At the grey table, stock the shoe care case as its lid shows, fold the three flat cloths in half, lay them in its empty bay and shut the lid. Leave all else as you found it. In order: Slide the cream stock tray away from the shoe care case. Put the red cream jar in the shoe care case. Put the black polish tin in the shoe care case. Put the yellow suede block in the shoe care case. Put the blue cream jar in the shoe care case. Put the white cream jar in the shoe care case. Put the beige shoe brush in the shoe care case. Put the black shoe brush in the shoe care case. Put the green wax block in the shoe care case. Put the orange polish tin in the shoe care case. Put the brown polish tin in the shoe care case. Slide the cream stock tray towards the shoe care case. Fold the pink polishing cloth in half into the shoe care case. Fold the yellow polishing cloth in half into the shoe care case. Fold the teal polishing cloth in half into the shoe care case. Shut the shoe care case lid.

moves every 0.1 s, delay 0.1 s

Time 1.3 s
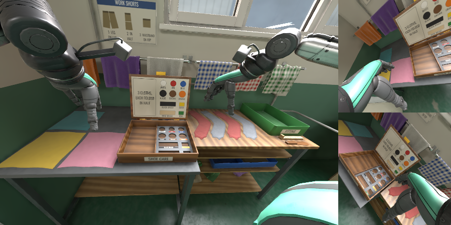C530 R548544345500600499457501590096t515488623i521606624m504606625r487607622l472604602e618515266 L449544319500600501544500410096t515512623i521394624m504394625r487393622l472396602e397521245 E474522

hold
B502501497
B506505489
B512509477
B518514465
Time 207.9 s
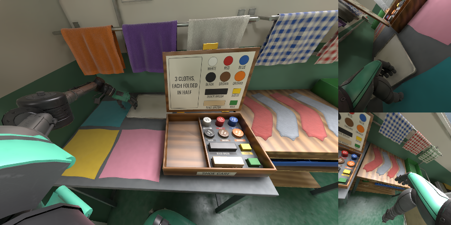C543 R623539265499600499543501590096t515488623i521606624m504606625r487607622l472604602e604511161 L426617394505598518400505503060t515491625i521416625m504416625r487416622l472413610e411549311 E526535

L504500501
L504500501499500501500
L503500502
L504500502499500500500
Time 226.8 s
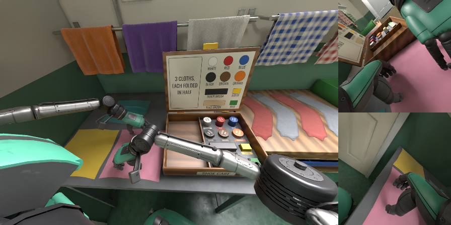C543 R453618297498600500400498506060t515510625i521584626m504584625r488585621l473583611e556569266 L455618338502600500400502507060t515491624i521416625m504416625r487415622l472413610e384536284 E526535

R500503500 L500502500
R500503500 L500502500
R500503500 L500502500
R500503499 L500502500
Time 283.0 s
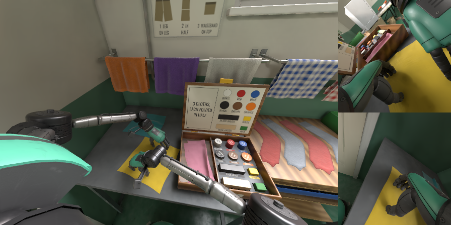C538 R460646315499600501409499542060t514509624i521583626m504584625r487584622l472586610e552586259 L481644350501600499409501542059t515491624i521417626m504416625r488416622l473415609e410559310 E526535

Rt502529495i500487498m500493499r500496500 Lt501473496i500512499m500506499r500504500
Rt502529495i500488498m500493499r500496500l500497499 L500503500t501475496i500510499r500503500l500502500
Rt502520496i500490499m500492499r500493500l500494499 Lt500503500i500498500m500501500r500499500l500499500
R501502500t500503500i500494500m500493500r500491500l500492500 Lt499517503i500494501
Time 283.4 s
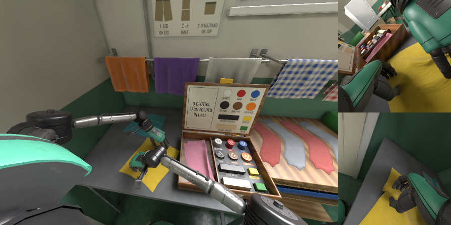C538 R460646315499600501409498542024t516535620i521572624m504577624r487578622l472579609e552586259 L481645350501600499409502542030t516469622i521426625m504422625r488421622l473420609e410559310 E526535

Rt500496502i500497500r500492500l500492500 Lt499520503i500493501m500498501l500498500
R502503500t499493503i500498500r500494500l501494500 Lt499516502
R501504500t499493503m500499501r500496500l501495500 Lt499515501i500499500
Rt499494502i500499501r500497500 Lt499515500i500501500
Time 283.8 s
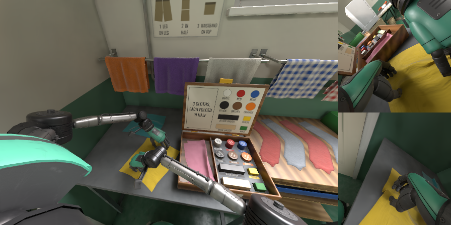C538 R460646315498600501409497542022t516533622i521570624m504571624r487568622l472570609e552586259 L481644350502600499409502542046t515481624i521419626m504420625r488420622l472418609e410560311 E526535

Rm500499501r500497500l500497500
Lt500506500i500503500m500503500r500502500l500502500
Rt500492501i500502500m500502500r500502500l500502500 Lt500495500m500502500r500506500l500506500
Rt500488501i500506500m500505500r500508500l500508500 Lt501485498i500507499m500504499
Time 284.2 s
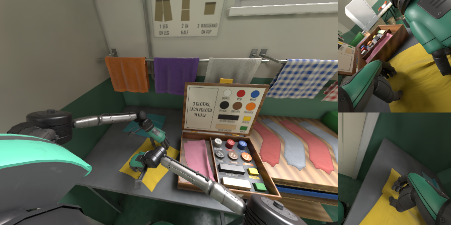C538 R459646315498600501409497542022t515532623i521568625m504570625r487565622l473567609e552586259 L481644350502600499409502542049t515485624i521421626m504421626r488420622l472419609e410560310 E526535

Rt500485502i500509501m500508501r500511500l500512500 Lt502476495i500511498m500505498
Rt500484502i500509501m500507501r500510500l500510500 Lt500502500i500499500m499500500r500498500l500497500
Rt500483502i500509501m499507501 Lt500509501m500498501
Rt500483502i501508500 Lt499518502i500492501l500497500
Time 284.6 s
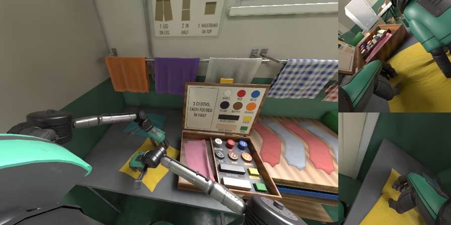C538 R460646315498600501409498542034t515526623i521574625m504575625r487577622l473579609e552586259 L481645350502600499409502542031t516472623i521428625m504425625r488424622l472422609e410560310 E526535

R503504500t500483502m499504500 L499502500t499516502i500494501
Rt500482502 L498503500t499514501i500498500m500499500
Rt500483501i500499500m501500500 Lt500513501i500501500
Rt500492501i500497500m501497500r500498500l500498500 Lt500506501i500504500m500502500r500502500l500502500
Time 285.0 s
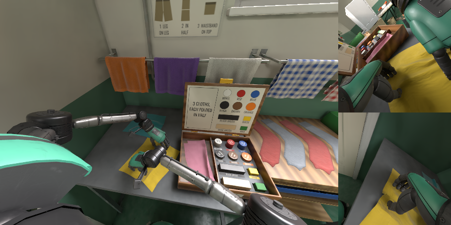C538 R459646315498600501409498542046t515519624i522581625m503580625r487578622l473580609e552586259 L481645350502600499409502542043t515480624i521421626m504422625r488422622l472420609e410560310 E526535

Rt500498500i499495500m500495500 Lt501494500i500504500r500505500l500505500
Rt500503500i499498500m500499500r500496500l500496500 Lt501484497i500508499m500505499l500505500
Rt501513498i499494499m500497499r500496499 Lt502477494i500511497m500507498r500505500l500505500
R503504501t502523495i500489499m500495499l500497500 L500503500t501484497i500508499m500505499r500504500l500504500
